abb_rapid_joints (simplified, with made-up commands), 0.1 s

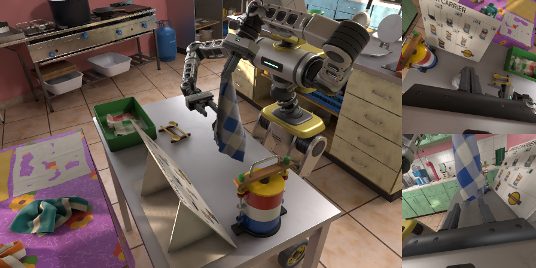R joints 53 69 -79 121 -9 32 -109, 348 -72 166, 9 99 -7, 100 -9 0, 42. L joints 137 32 -91 117 100 -91 -93, 388 80 384, 59 2 -80, 4 -100 1, 2. Torso joints 426. Base. Camera 920 800 757, -43 -71 -56, -84 53 -4
T_ROB_R: MoveAbsJ [52.6,68.9,-79.2,121.3,-9.4,31.9,-109.5], v10, fine, tool0;
T_ROB_R: g_MoveTo 41.9;
T_ROB_L: MoveAbsJ [136.6,31.7,-90.6,116.6,99.8,-91.4,-92.9], v10, fine, tool0;
T_ROB_L: g_MoveTo 1.7;
Set_torso [426.5];
Set_base [0.0,0.0,0.0];

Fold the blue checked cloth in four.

T_ROB_L: MoveAbsJ [135.8,34.6,-89.6,120.9,95.5,-87.9,-95.4], v200, fine, tool0;
T_ROB_L: g_MoveTo 0.0;
